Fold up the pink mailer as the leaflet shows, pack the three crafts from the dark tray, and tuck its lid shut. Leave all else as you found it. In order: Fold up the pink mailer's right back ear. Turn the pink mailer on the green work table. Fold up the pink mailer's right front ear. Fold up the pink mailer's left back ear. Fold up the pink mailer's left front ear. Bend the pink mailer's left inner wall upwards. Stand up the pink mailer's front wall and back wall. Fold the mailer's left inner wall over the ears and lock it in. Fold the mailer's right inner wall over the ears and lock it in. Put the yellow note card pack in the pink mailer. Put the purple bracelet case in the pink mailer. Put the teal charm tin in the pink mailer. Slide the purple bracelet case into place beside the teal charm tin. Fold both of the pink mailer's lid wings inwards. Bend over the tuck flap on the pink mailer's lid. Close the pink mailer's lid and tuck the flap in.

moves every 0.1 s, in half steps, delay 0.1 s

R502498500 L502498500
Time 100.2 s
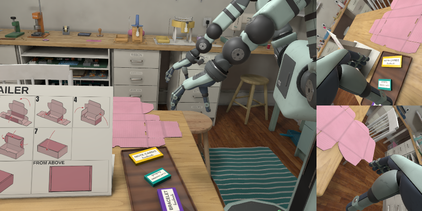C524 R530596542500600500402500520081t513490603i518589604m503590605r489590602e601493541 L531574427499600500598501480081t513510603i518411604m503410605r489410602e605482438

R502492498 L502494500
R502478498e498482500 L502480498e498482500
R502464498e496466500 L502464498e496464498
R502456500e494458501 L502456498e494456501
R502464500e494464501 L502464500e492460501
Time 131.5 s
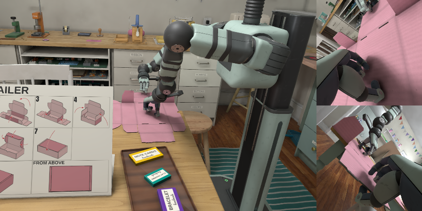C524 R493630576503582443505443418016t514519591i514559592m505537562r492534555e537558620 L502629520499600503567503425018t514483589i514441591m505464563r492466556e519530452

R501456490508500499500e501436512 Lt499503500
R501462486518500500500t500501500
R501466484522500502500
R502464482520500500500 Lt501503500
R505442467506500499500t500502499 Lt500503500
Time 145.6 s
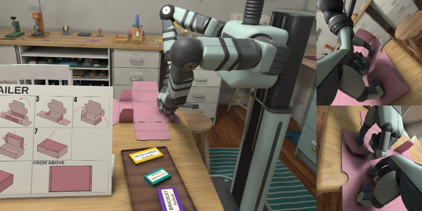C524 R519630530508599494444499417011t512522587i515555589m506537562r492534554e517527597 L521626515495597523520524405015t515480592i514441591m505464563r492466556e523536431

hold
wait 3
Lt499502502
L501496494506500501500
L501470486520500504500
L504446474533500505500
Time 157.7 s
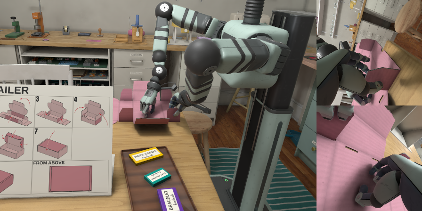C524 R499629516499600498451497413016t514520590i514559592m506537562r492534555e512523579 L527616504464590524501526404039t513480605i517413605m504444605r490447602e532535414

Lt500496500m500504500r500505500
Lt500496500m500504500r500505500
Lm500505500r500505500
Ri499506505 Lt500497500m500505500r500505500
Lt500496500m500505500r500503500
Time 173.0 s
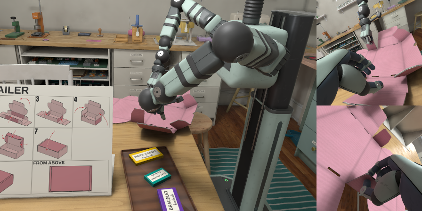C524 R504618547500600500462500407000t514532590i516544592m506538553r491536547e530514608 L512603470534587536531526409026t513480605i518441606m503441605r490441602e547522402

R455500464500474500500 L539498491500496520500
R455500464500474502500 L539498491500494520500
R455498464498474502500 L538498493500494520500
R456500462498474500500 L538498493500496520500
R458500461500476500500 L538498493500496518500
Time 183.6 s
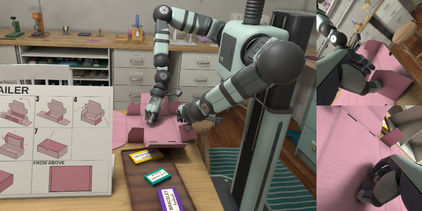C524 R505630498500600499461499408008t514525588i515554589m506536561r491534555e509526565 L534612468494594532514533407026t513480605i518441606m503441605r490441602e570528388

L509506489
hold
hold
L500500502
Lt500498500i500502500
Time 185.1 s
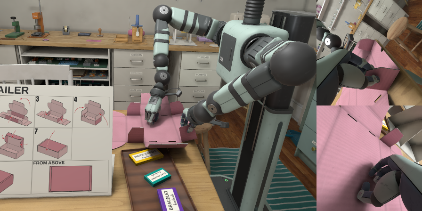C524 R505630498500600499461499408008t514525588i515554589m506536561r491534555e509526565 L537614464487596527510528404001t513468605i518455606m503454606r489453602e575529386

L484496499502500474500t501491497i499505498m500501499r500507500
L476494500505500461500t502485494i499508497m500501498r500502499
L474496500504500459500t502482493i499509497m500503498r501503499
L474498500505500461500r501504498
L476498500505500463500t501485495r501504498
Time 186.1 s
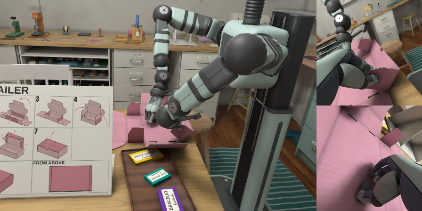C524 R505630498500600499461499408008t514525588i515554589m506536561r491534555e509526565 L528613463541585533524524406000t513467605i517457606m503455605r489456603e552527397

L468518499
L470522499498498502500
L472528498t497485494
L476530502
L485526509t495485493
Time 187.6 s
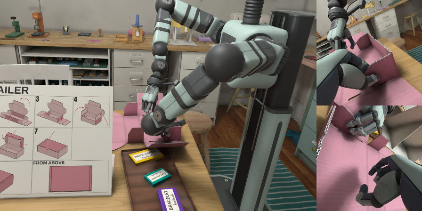C524 R501616497500600500461500408015t514521590i514559591m506536562r491534556e512516567 L518620464542585533525524406000t513467604i517456606m503455605r490458602e544534402

hold
hold
hold
Rt501497504i499504505m499500504
Rt501490511i500513512m499504519r500499511
Rt500480513i501523512m498523536r499510534
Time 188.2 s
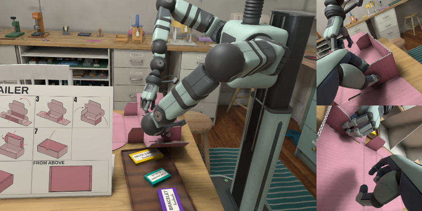C524 R500616497500600500461500408016t514520591i514560593m505536563r491534556e513514567 L518620464542585533525524406000t513467604i517456606m503455605r490458602e544534402

Rt499476509i503524506m498544537r498537545 Lt496487495i500510496r500500499
Rt499480502i504515501m498543522r498551533
Rt499489499m501531506r499542512
Rt499495499i502502500m501516500 Lt496487495i499509496m501503498r500499500
Rr500511498
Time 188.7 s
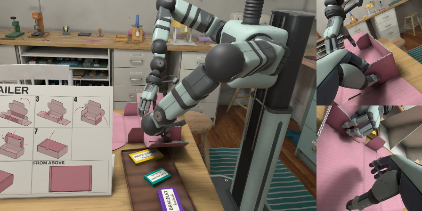C524 R500616497500600500461500408081t513492604i517588604m503582606r489579604e513514567 L518620464542585533525524406000t513466604i518456606m503455605r490458601e544534402

Rm500503500r500507499
hold
R498496502498498498500t500501500i500496501m500499500r500499500
R483480510495488486500t500504501i500492501m500495500r500495500
R464462521490474473500t500505501i500493501
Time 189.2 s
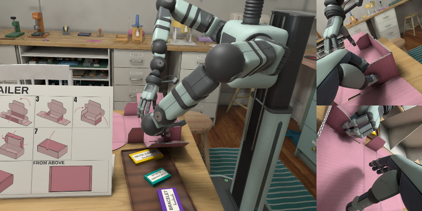C524 R500615497500600500461500408081t513490603i518588605m503589605r489589602e513514568 L518621464542585533525524406000t512466604i518455606m504454605r489456601e544534402

R452454530485466467500t500508501i500494500m500495500r500496500
R449458537483464465500i500495500m500495500r500495500
R449466541485464465500t500505500i500495500m500495500r500495500
R448474543485464465500t500504500i500495500m500495500r500495500
R450490547485464465500t500504500i500495500m500495500r500495500
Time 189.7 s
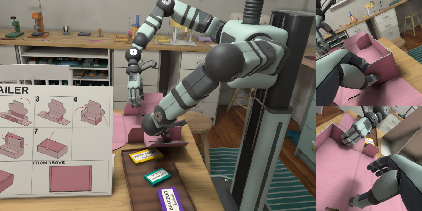C524 R489605504529595493488496401068t513499605i518577605m504581605r489581602e512519577 L518621464542585533525524406000t512466604i518455606m504454605r489456601e544534402

R456506550485466467500t500504500i500495500m500495500r500495500
R475522536490476479500t500504500i500495500m500495500r500495500
R498536518497490490500t500504500i500495500m500495500r500495500
R512542503t500504500i500495500m500495500r500495500
R514544499t500504500i500495500m500495500r500495500
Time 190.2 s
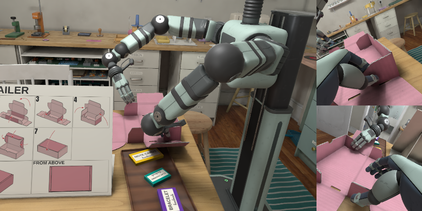C524 R480608513552585494510486401054t513505605i518569605m504574605r489573602e508538573 L518621464542585533525524406000t512466604i518455606m504454605r489456601e544534402

R508530499t500504500i500495500m500495500r500495500 Lt498488496i499510496m500505498r500499500
R504512502t500504500i500495500m500495500r500495500
Rt500504500i500495500m500495500r500495500
Rt500504500i500495500m500495500r500495500
Rt500504500i500495500m500495500r500495500
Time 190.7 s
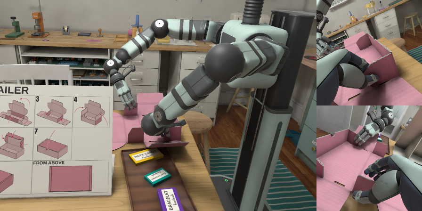C524 R482615513552585494510487401041t513511605i518561605m504566605r489566602e508541572 L518621464542585533525524406000t512466604i517455606m503454605r489455601e544534402

Rt500505500i500495500m500495500r500495500
Rt500505500i500495500m500495500r500495500
Rt500505500i500495500m500495500r500495500
Rt500505500i500495500m500495500r500495500
Rt500505500i500494500m500495500r500495500 Lt499488495
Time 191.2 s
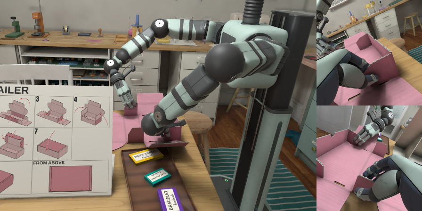C524 R482615513552585494510487401026t513518605i518554605m504558605r490558602e508541572 L518621464542585533525524406000t512466604i517455606m503454605r489455601e544534402

Rt500505500i500494500m500495500r500495500
Rt500506500i500494500m500495500r500495500
Rt500505500i500494500m500495500r500495500
Rt500506500i500495500m500495500r500495500
Rt499506500i500496499m500495500r500494500
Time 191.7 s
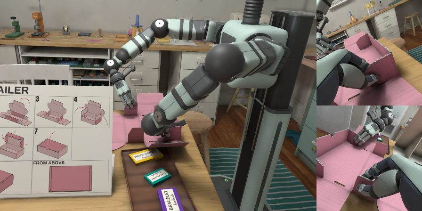C524 R482615513552585494510487401010t513525605i518546606m504550606r489550602e508541572 L518621464542585533525524406000t512466604i517455606m503454605r489455601e544534402

Rt499506500m500494500r500494500
Rt500503500m500494500r500495500
Rt501513495i499493497m500498498r500494500
R502500500t503524489i498486494m500496497r500495500
R500500498t505534481i498481490m500494495r501494497
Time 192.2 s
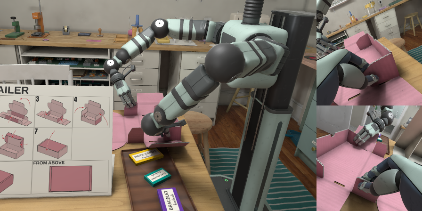C524 R482615513552585494510487401000t513529605i517540605m504543605r489543603e508541572 L518621464542585533525524406000t512466604i517455606m503454605r489455601e544534402

Rt505533482r502492496
Rt505533482m500494497 Lt500488496i499511496r500499501
Ri497480489r502493496
Rm501494497
hold
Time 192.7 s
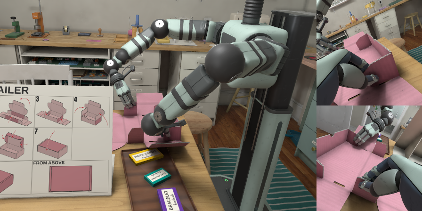C524 R482615512552585494510487401000t513531604i518540605m502542604r489542603e508541572 L518621464542585533525524406000t512466604i517455606m503454605r489454602e544534402

R504498502500500504500 Lr500502499
R512498501498500518500
R522496500497500534500
R530496501496498545500
R534498501496498549500
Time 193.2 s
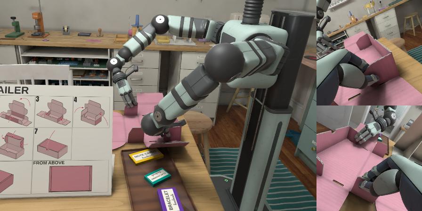C524 R483614512541591493512487402000t513531604i518540605m503542604r490542603e508534574 L518621464542585533525524406000t512466605i517456606m503454605r489455602e544534402

R534502501494500551500r500495497e518440525
R534506501494500551500e520450524
R536510503496500551500e518462519
R537514505496500551500
R537520507496500551500
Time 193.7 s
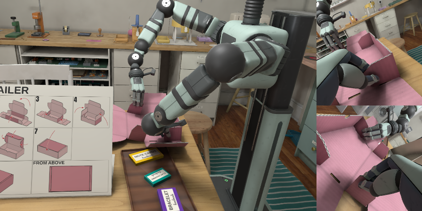C524 R489614512496599489518490402000t514531604i518541605m503541604r489540602e514517580 L518621464542585533525524406000t512467605i517456606m503454605r489455602e544534402

R535524507496500549500
R533530507496500549500
R527534508496500545500
R523536508495500539500
R519536508495500535500
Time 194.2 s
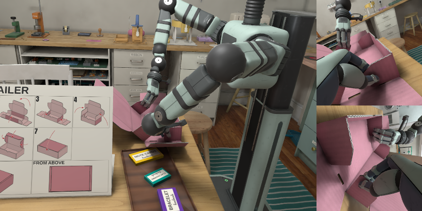C524 R497616513454587485521494402000t513532604i518541605m503541604r489540602e515517584 L519620464542585533525524406000t512467605i517456606m503454605r489456602e544534402

R518536504495500531500
R516538503494500529500
R516542501494500527500
R512538499496500522500
R508528499
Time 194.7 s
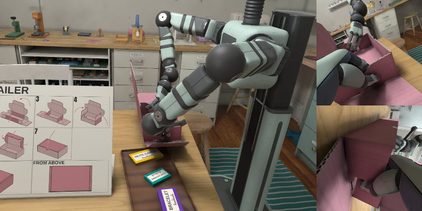C524 R501623514431570481522496403000t512532604i518542605m503541604r489540601e512536589 L518621464542585533525524406000t512466605i517456606m503455605r489456601e544534402

R502514500498500504500 Lr500499501
R502514500
hold
Lm500503498r501502499
R500518500
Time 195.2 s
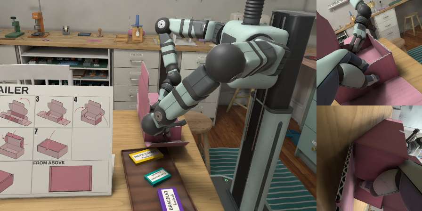C524 R502624513427566481521496402000t512532604i518542605m503541603r489540601e512542590 L518621464542585533525524406000t512466605i517456606m503455605r489455602e544534402

R500522500
hold
hold
Lt500491497i500508497m500502499r500501500
Lt500497499i500502499m500501500r500501500
Lt500501500i500499500m500499500r500499500
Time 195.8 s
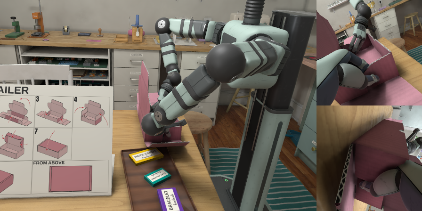C524 R502624513428566481521496402000t512532604i518542605m503541603r489540601e512542590 L518621464542585533525524406000t512467605i517455606m503454605r490455602e544534402

hold
Lt500501500i500499500m500499500r500498500
Lt500501500m500499500
Lt500503500i499497500m500497500r500496500
Lt500507499i500492499m500493500r500493500
Lt500509499i500489499m500490500r500490500
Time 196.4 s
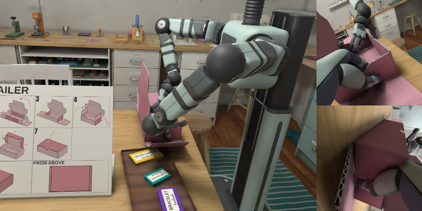C524 R502624513428566481521496402000t512532604i518542605m503541603r489540601e512542590 L519621464541585533525524406006t512470605i516452606m503451605r490452602e544535402

Lt500510500i501489500m500488501r500489500
Lt500511500i501489500m500488500r500489500
Lt500511500i501490500m500488500r500490500
Lt500512500i500489500m500489500r500489500
Lt500512500i500489500m500489500r500489500
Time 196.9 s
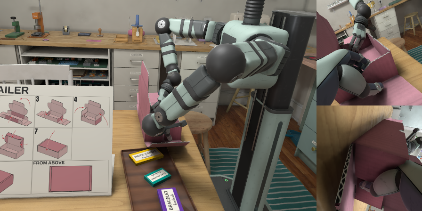C524 R502624513428566481521496402000t512532604i518542605m503541603r489540601e512542590 L519621464541585533525524406038t512485604i518435605m503433605r490435602e544535402

Lt501511500i500490500m500490500r500489500
Lm500494500r500493500
Lt500507500m500498500
Lt500506500m500501500
Lt499507500
hold
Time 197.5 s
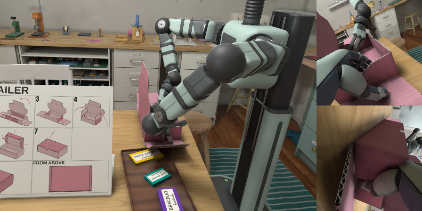C524 R502624513428566481521496402000t512532604i518542605m503541603r489540601e512542590 L518621464541585533525524406060t514496605i518424605m503423605r490423602e544534402

L500492498t499507499
L495452492
L492414481500500502500t499503499
L498408452493500511500t500498500
L505428423488498519500t500496500e573436467
L510452405484498523500e578450469
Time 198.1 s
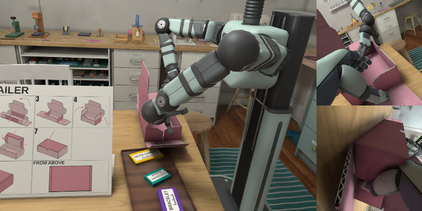C524 R502624513428566481521496402000t512532604i518542605m503541603r489540601e512542590 L518607459538587531524523406065t513501604i518424605m503424605r490423602e551524398

L513472396484498523500
L513492392484498523500
L513512396484500523500
L514538404482500524500
L511560423482498524500
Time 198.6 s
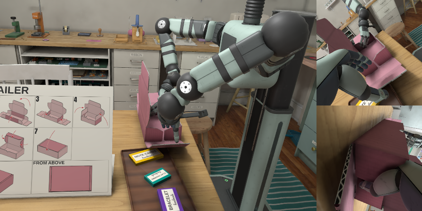C524 R502624513427566481521496402000t512532604i518542605m503541603r489540601e512542589 L520601432517597519522515404062t513498604i518424605m503424605r490423602e570515392

L508584459484498523500
L503590490486498521500
L502558504491498513500
L501518506
hold
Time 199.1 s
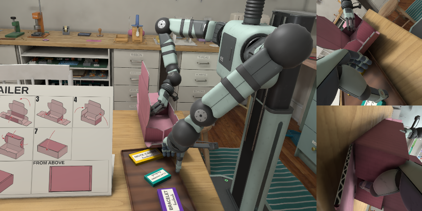C524 R502624513428566481521496402000t512532604i518542605m503541603r489540601e512542589 L522620421499600507522507403062t513498604i518424605m503424605r490423602e571521390

Lm501499500
hold
L497498510504500502500
L493492539531500505500
L490482567557500511500
